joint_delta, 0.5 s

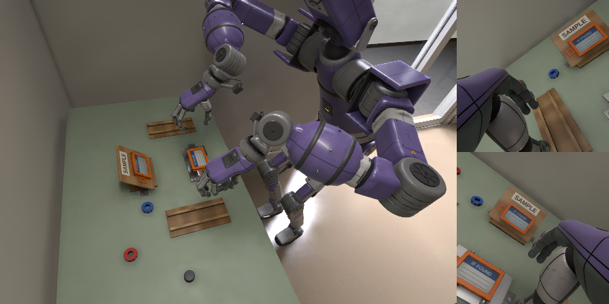R joints 148 30 -111 112 -111 74 -87, 548 -60 121, -1 0 -100, 99 -12 -1, 64, tips 15 7 124, 24 85 125, 7 86 125, -10 40 66. L joints 124 56 -82 110 65 -72 50, 579 192 122, 0 0 -100, -99 12 0, 49, tips 15 -15 124, 23 -79 125, 7 -79 125, -10 -40 66. Torso joints 310. Camera 794 545 690, -37 -58 -72, -89 44 10

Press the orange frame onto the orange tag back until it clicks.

R532602481551509486440498t500501500i500500500m500500500r500500500 L501500500500500499500501t500499500i500500500m500500500r500500499
